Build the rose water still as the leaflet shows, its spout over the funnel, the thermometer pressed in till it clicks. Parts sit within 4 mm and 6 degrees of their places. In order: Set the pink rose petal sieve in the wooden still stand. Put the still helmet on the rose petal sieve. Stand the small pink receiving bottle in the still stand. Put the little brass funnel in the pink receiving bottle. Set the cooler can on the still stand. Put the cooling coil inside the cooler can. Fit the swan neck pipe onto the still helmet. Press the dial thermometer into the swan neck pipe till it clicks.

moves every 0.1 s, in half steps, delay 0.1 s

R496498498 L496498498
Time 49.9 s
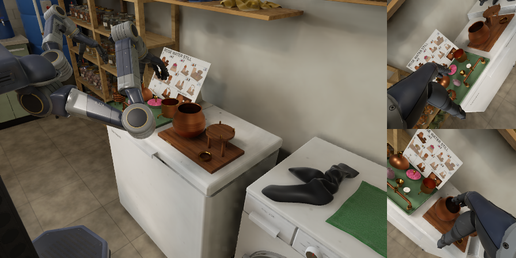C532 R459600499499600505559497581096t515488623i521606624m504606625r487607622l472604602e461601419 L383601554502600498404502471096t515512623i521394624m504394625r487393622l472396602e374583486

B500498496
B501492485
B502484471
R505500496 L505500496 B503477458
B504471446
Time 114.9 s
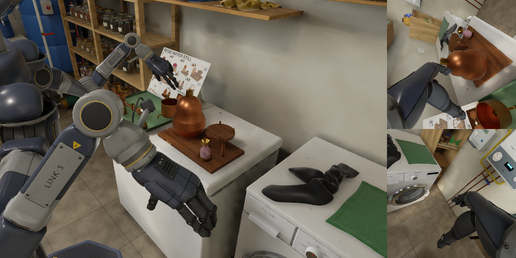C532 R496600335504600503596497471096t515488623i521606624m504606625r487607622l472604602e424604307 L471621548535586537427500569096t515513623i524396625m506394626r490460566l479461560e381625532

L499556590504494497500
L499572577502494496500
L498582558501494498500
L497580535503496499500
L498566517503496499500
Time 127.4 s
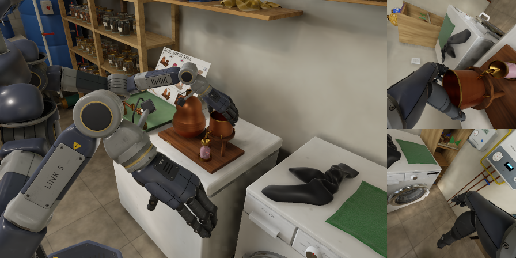C532 R496600334504600503596497471096t515488623i521606624m504606625r487607622l472604602e424604307 L532634486531585541424497565096t514515621i521396624m503401626r488405622l473409609e425609499

Lt500510495i500487493m501483494r500480494l499482490
Lt497508495i500486492m501484494l500483490
L496498503t499505497i500484490r500487495
Lt501500500i500492494m500496498r500495497l500494496
Lt503498501i500497497l499496497
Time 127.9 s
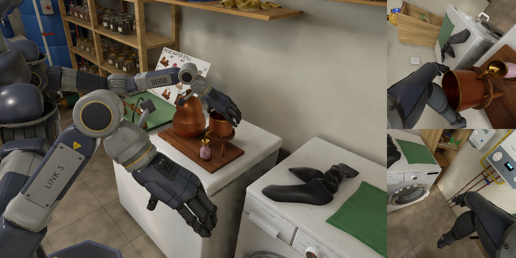C532 R496600335504600503596497471096t515488623i521606624m504606625r487607622l472604602e424604307 L532634486531586541424497565096t513525616i521382618m504384620r487385617l473391599e425609499

Lr500498499l499496497
Lt500499500i500503501l499496497
Lt499500500
hold
Lt500501500
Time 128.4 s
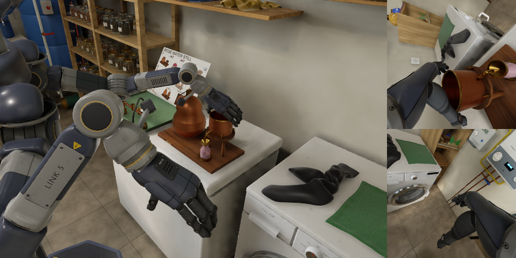C532 R496600334504600503596497471096t515488623i521606624m504606625r487607622l472604602e424604307 L532634486531585541424497565096t515522617i521383618m504383619r487382615l472386595e425609499

L497496501
L497484501
L497470501
L496456500
L496450500
L496458500
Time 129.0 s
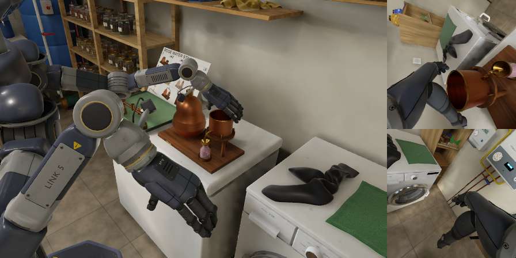C532 R496600334504600503596497471096t515488623i521606624m504606625r487607622l472604602e424604307 L532627486531585541424497565096t515523617i521383618m504383619r487382615l472386595e427604499

L497470501
hold
hold
hold
L496498503
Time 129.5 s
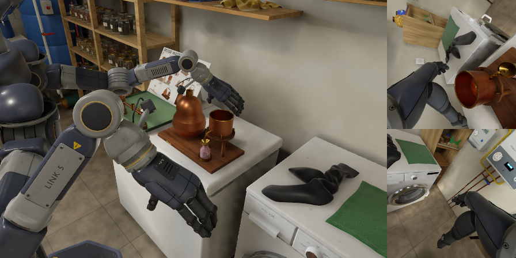C532 R496600334504600503596497471096t515488623i521606624m504606625r487607622l472604602e424604307 L532622486531585541424497565096t515523617i521383618m504383619r487382615l472386595e427602499

hold
Lt500499501i501502502m500501500r500503501
Lt500496503i502505504m501503502r500523504l501510507
Lt500492504i502509505m502507504r501562490l503542511
Lt500491505i502509505m502509505r502569464l506569491
Lt500493503r502547449l506561460
Lr501517466l501530457
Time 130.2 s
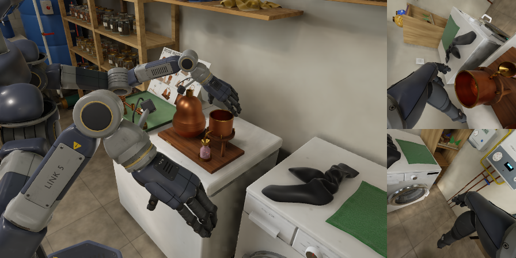C532 R496600334504600503596497471096t515488623i521606624m504606625r487607622l472604602e424604307 L532622486531585541424497565096t515515622i523392623m506391624r489453593l477445598e427602499

Ll502506475
Lr501501494l502501493
Lr501500498l501500498
Lr501500498l501500498
Lr500500498
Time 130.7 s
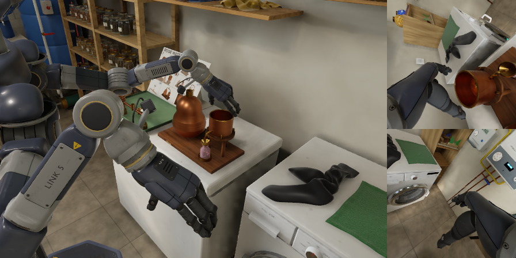C532 R496600334504600503596497471096t515488623i521606624m504606625r487607622l472604602e424604307 L532622486531585541424497565096t515512623i524394624m506393625r490460567l479462561e427602499

Lr500500498l500500499
hold
L490498501t500489501i500510501m500508500l500499499
L477494508t500483501i500515501m500513500e490502522
L460490519500498500500t500485501i500514501m500513501e481512535
L438486530t500487500i500512500m500513500
L421486537499498502500t500493500i500505500m500512500
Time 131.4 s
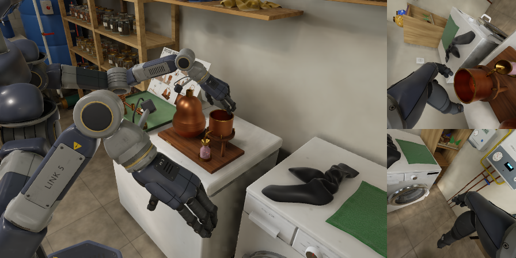C532 R496600334504600503596497471096t515488623i521606624m504606625r487607622l472604602e424604307 L526621489531585542423497564073t515496624i524409626m506406625r490460566l479461560e423606507

L409484546499496502500t500495500i500504500m500505500
L403484552i500500499
L403488556500496500500t500493500i500504500m500502500r500499499l500500499
L404492559500496500500t500499500i500501500m500501500r500499500l501500500
L405494562499496502500t500501500i500502500m500502500e435528544
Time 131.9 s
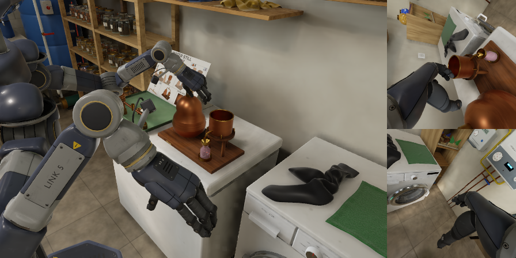C532 R496600334504600503596497471096t515488623i521606624m504606625r487607622l472604602e424604307 L502617502531585542421497562056t515487624i524416625m506415625r490460566l479461559e407617521

L406496565499496502500e434524541
L407498566499494502500
L409500567
L410502569500496500500
L410504569500494500500
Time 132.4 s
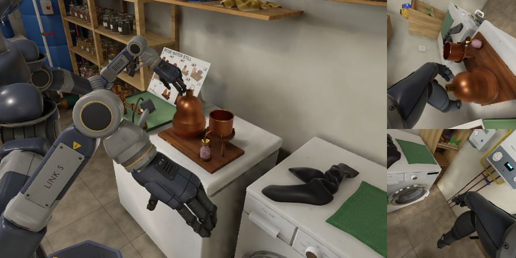C532 R496600334504600503596497471096t515488623i521606624m504606625r487607622l472604602e424604307 L477617519529585543419498559058t515489624i524417625m506416625r490459566l479461560e388625529

L413506571499494502500
L414508574499496502500
L414510574500496500500
L416510575500494500500e434518500
L419512574499494502500e436514500
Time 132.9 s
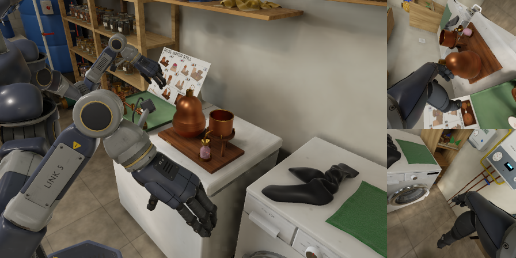C532 R496600335504600503596497471096t515488623i521606624m504606625r487607622l472604602e424604307 L454619539528585544416499555058t515489624i524417625m506416625r490459566l479461560e369632530

L419514574500494500500
L419516577500494500500
L419516577
L420516575500496500500
L420518575500494500500
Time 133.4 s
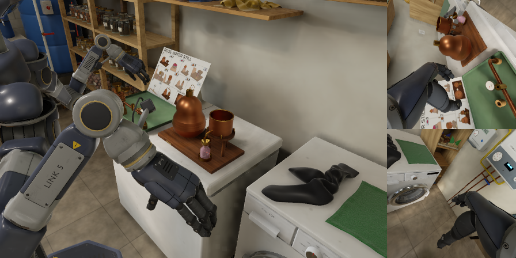C532 R496600335504600503596497471096t515488623i521606624m504606625r487607622l472604602e424604307 L432623560526585545414499551058t515489624i524417625m506416625r490459566l479461560e356636528

L420518575
L420520575500496500500
L422522576500494500500e463492500
L423524574
L422528572500496500500
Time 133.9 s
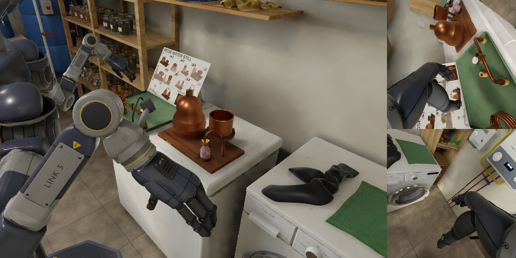C532 R496600335504600503596497471096t515488623i521606624m504606625r487607622l472604602e424604307 L411629580524586546412499547058t515489624i524417625m506416625r490459566l479461560e346635527

L428532565
L440534556500498500500
L454534543
L472530526
L485522510502498501500
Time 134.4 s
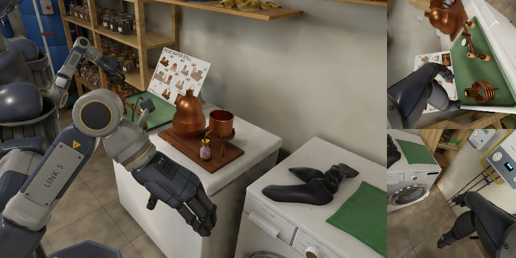C532 R496600335504600503596497471096t515488623i521606624m504606625r487607622l472604602e424604307 L395638596524586545411500546058t515489624i524417625m506416625r490459566l479461560e342634527

L495512502
hold
hold
hold
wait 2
L500500496
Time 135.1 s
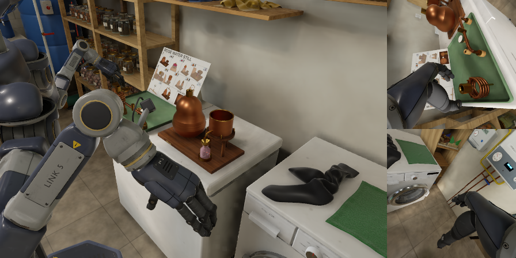C532 R496600335504600502596497471096t515488623i521606624m504606625r487607622l472604602e424604307 L394641596523586546411500545058t515489624i524417625m506416625r490459566l479461560e342634527

hold
hold
hold
L500510504t500495500i500505500m500505500
L502522508
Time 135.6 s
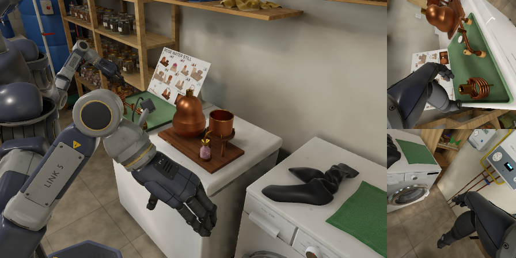C532 R496600335504600503596497471096t515488623i521606624m504606625r487607622l472604602e424604307 L395643597523586546411500545053t515487624i524420625m506419625r490459566l479461560e342635526

L503536506i500505500m500505500
L500542504t500496500i500505500m500505500
L499538502t500496500i500505500m500505500
L498526499t500496500i500504500m500505500
L498512499t500496500i500504500m500505500
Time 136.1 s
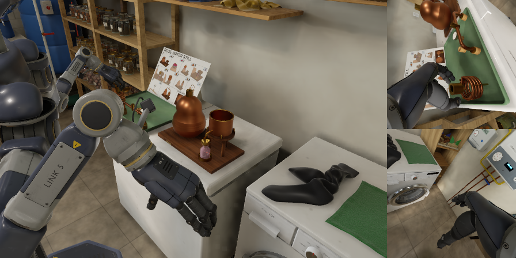C532 R496600335504600502596497471096t515488623i521606624m504606625r487607622l472604602e424604307 L395652598523586546411500545039t515481624i524427625m506427625r490459566l479461560e343638524

Lt500496500i500504500m500505500
Lt500496500i500504500m500505500
Lt500496500i500504500m500505500
Lt500496500i500504500m500505500
L498500499t500495500i500504500m500505500
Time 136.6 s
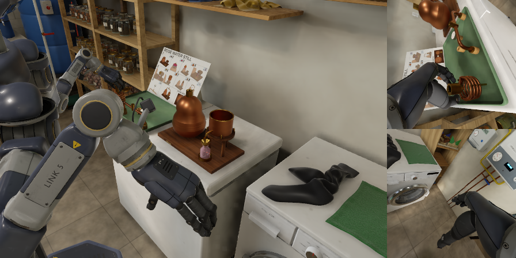C532 R496600335504600503596497471096t515488623i521606624m504606625r487607622l472604602e424604307 L395652598523586546411500545028t515476624i524433625m506434625r490459566l479461560e343638524

Lt500495500i500504500m500505500
Lt500495499i500502500m500502499
Lt501484495i499507498m500507496r500500498l500500498
Lt503473490i498512496m500512494r500500497
Lt503470489i498514495m500514494l500500497
Lt503470489i498515495m499515494r500500497
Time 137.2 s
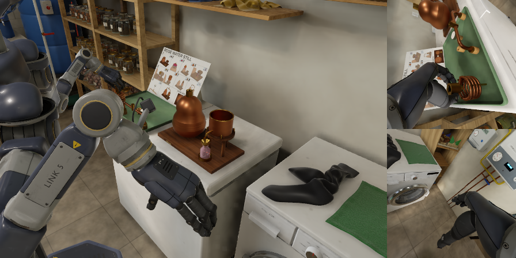C532 R496600335504600502596497471096t515488623i521606624m504606625r487607622l472604602e424604307 L395652598523586546411500545022t515472624i524434625m507436625r490459563l479461557e343638524

Lt503471489r500500497l501500497
Li498515495
L498496499r500500497l500500498
L498482499l500500498
L499464497r499500497l500500498e492486511
L507442488
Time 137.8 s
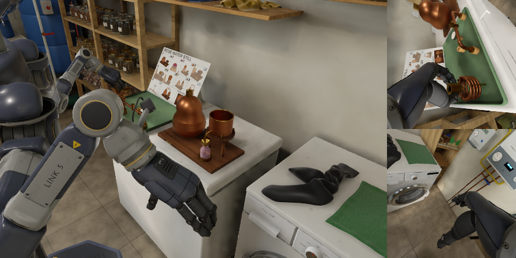C532 R496600335504600502596497471096t515488623i521606624m504606625r487607622l472604602e424604307 L395650598523586546411500545022t515472624i524435625m505436625r491460559l479461554e343637525

L514426474r500499498l500499498
L529420455
L540422440
L545430429498500499500r499499499l500499499
L550438425
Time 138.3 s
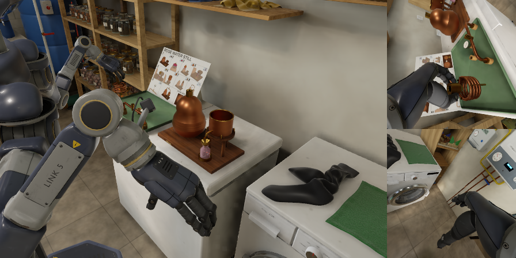C532 R496600335504600502596497471096t515488623i521606624m504606625r487607622l472604602e424604307 L402630587523586546411499545022t516472624i524435625m505436625r491459557l479460551e345634528

L552444421
L553450420r500498499l500499500e519492511
L554454418497502501500e520488513
L555456416
L557458417e523478520
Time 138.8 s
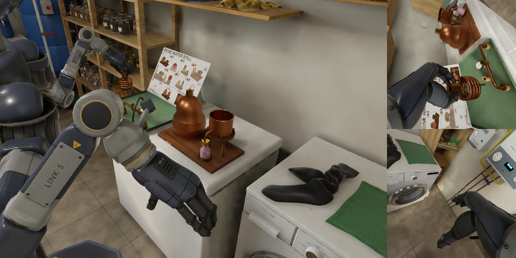C532 R496600335504600502596497471096t515488623i521606624m504606625r487607622l472604602e424604307 L417617565523586545411500546022t516472624i524435625m505437625r490457556l478458551e351632531

L558460418e516470525
L559462416e530466525
L563464418e548468524
L565466422e561464522
L569468424e567462519
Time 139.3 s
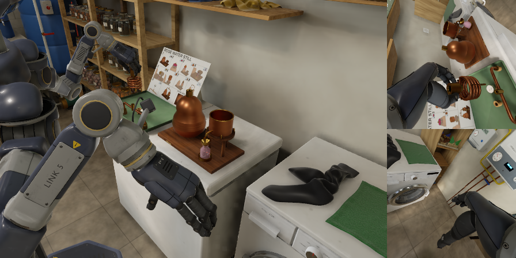C532 R496600335504600502596497471096t515488623i521606624m504606625r487607622l472604602e424604307 L435607543523586545411500546022t516472624i524435625m505437625r490457556l478458551e361623537

L572470426498500499500e573458512
L575472429e579456506
L579474431e580456500
L579476434500500500500e581456494
L582478438e580458487
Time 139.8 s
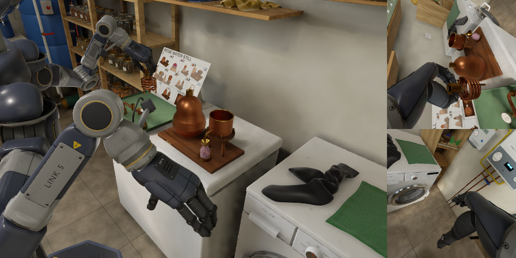C532 R496600335504600503596497471096t515488623i521606624m504606625r487607622l472604602e424604307 L456599524522587544411500545022t516472624i524435625m505437625r490457556l478458551e383611538

L585482440e579460480
L588484443498500499500t501471489i498516495e576462473
L591484447
L590488451
L593490455
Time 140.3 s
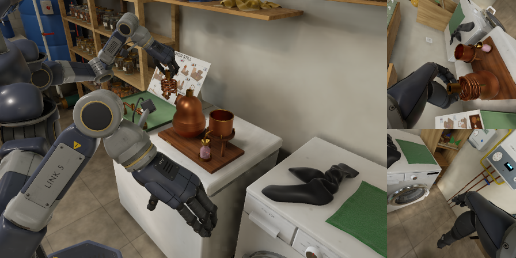C532 R496600335504600502596497471096t515488623i521606624m504606625r487607622l472604602e424604307 L481595508521587544411499545021t515472624i524435625m505436625r490457556l478458551e404600530

L595492456
L596494457
L595498459
L595500459
L594506460
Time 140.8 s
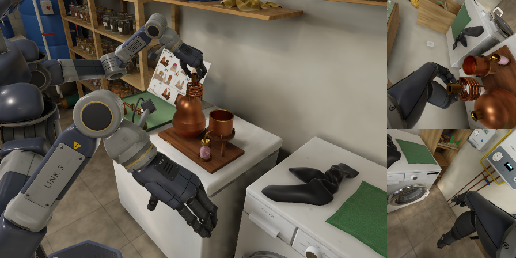C532 R496600334504600503596497471096t515488623i521606624m504606625r487607622l472604602e424604307 L508594495521588544411499545021t515472624i524436625m505436625r490457556l478458551e421591514

L591512463498502499500
L577518467
L560524474
L537528486
L515524497
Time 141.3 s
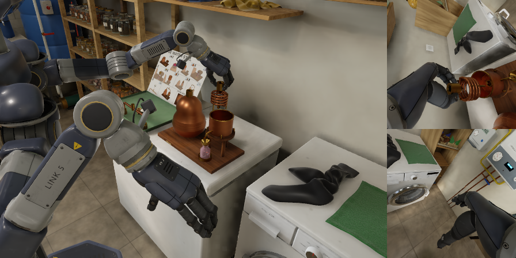C532 R496600334504600503596497471096t515488623i521606624m504606625r487607622l472604602e424604307 L530600485521588543411499546021t515472624i524436625m505436625r490457556l478458551e430586497

L503516504501500498500
Lt503471489
hold
hold
hold
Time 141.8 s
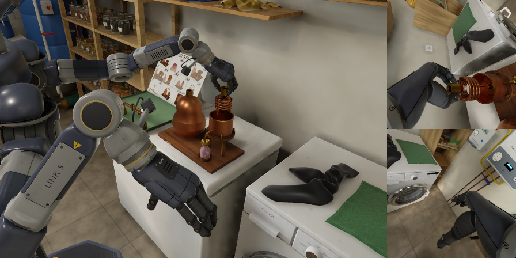C532 R496600335504600503596497471096t515488623i521606624m504606625r487607622l472604602e424604307 L532603485522588543411499546021t515472624i524436625m505436625r490457556l478458551e430587497

hold
L494498503
hold
hold
L496496500
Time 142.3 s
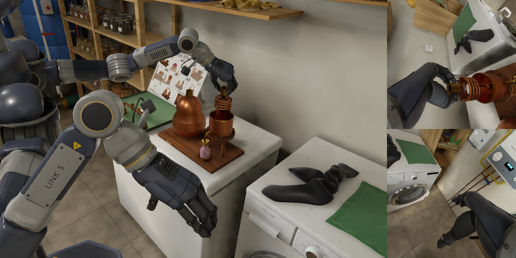C532 R496600335504600503596497471096t515488623i521606624m504606625r487607622l472604602e424604307 L531603486522588543411500546021t515472624i524436625m505436625r490457556l478458551e430587497

hold
hold
L495498502498502499500
L494498503496502500500
L494502503493504501500
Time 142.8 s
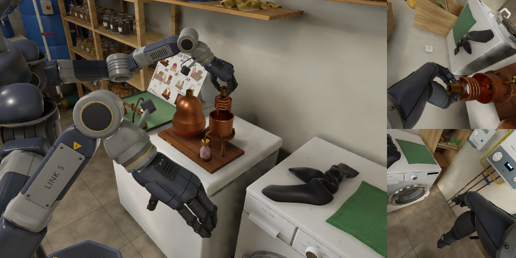C532 R496600334504600503596497471096t515488623i521606624m504606625r487607622l472604602e424604307 L531603486522588541411500546021t515472624i524436625m505436625r490457556l478458551e430587498

L495504502493504501500t504471489i497516494
L495506502494504499500
L495508502
L495508502
L496508500
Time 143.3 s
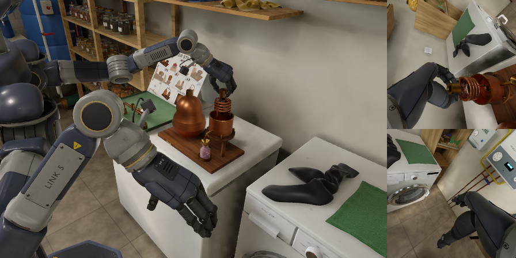C532 R496600335504600503596497471096t515488623i521606624m504606625r487607622l472604602e424604307 L531605486523590537413502549021t516472624i524436625m505437625r490457556l478458551e429590499

L496508500
L496508500
L497506501
L497508501
L496508500
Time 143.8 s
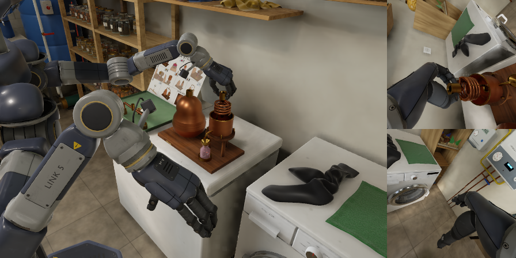C532 R496600334504600503596497471096t515488623i521606624m504606625r487607622l472604602e424604307 L531608486523590537413502549021t516472624i524436625m505437625r490457556l478458551e429592500

L496508500
L495508502
L495508502
L497508501
L497508501
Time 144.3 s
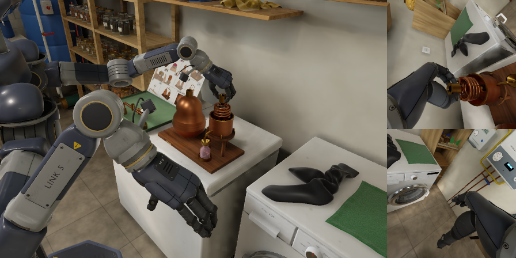C532 R496600335504600503596497471096t515488623i521606624m504606625r487607622l472604602e424604307 L531611486523590537413502549021t516472624i524436625m505437625r490457556l478458551e428594500

L496508500
L496508500
L496508500
L496508503
L496506503
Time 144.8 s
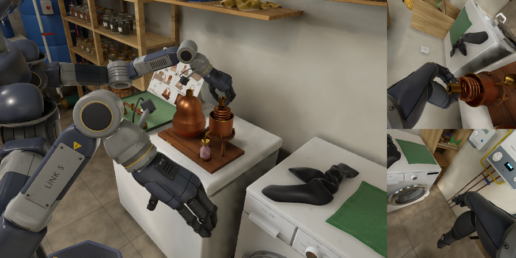C532 R496600334504600503596497471096t515488623i521606624m504606625r487607622l472604602e424604307 L531614486523590537413502549021t516472624i524436625m505437625r490457556l478458551e428596500

L496508500
L496508500
L496508500
L496508500
L496508500
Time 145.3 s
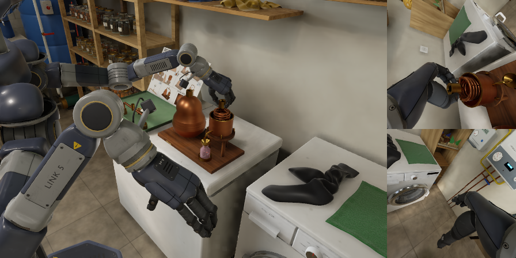C532 R496600334504600503596497471096t515488623i521606624m504606625r487607622l472604602e424604307 L531617486523590537413502549021t516472624i524436625m505437625r490457556l478458551e427598501

L496506503
L497506501
L497508501
L496510500
L496508500
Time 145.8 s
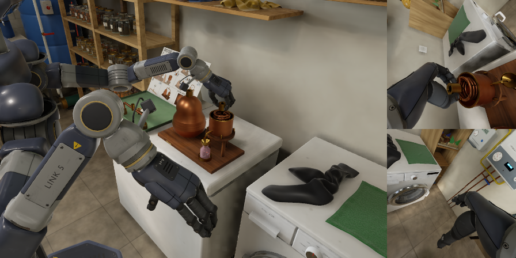C532 R496600334504600503596497471096t515488623i521606624m504606625r487607622l472604602e424604307 L531620486523590537413502549021t516472624i524436625m505437625r490457556l478458551e427600501

L496508500
L496508500t502471489
L496508500
L497504501
hold
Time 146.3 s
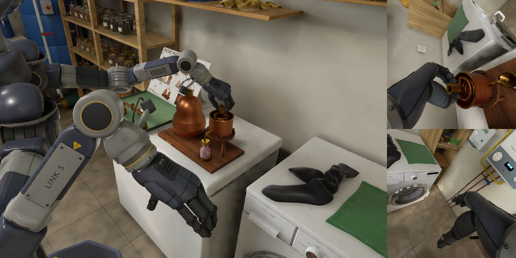C532 R496600334504600503596497471096t515488623i521606624m504606625r487607622l472604602e424604307 L531622486523590537413502549021t515472624i524436625m505437625r490457556l478458551e427601501

L496500500
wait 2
Lt501485496i498508497m501508497
Lt501500500i500501500m500501500
Lt500501500i500499500m500499500
Lt500502500i500497500m499497500
Lt500503500i500496500m500496500
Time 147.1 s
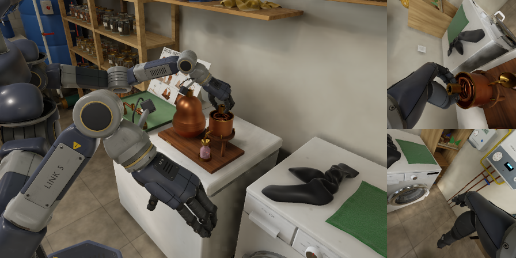C532 R496600334504600503596497471096t515488623i521606624m504606625r487607622l472604602e424604307 L531622486523590537413502549025t515475624i524434625m505435626r490457556l478458551e427601501

Lt500507500i500492500m500491500r500501502l500501501
Lt500514500i500485501m501484500r500504504l501503503
Lt500511500i500488500r500501505l500501504
Lm501493500r500501503l500501503
Lr500499505l501501505
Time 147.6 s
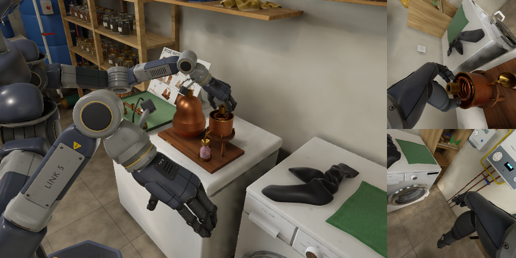C532 R496600334504600503596497471096t515488623i521606624m504606625r487607622l472604602e424604307 L531623486523590537413502549054t515487624i524419625m506418626r490459560l478460554e427601501

hold
Ll501500504
Lr500500502
Ll500500501
L497492501r500501501
L497482501r500501501
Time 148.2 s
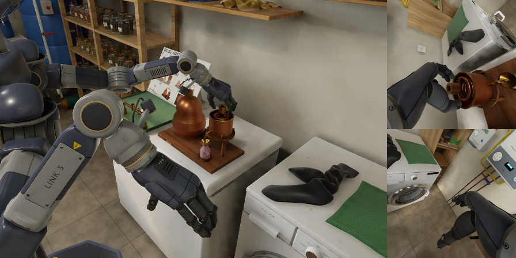C532 R496600334504600503596497471096t515488623i521606624m504606625r487607622l472604602e424604307 L531623486523590537413502549055t515489624i524418625m506418626r490459565l479461560e427601501

L497468501
L495456502e508468498
L495454502e508466498
L496464503
L497478501
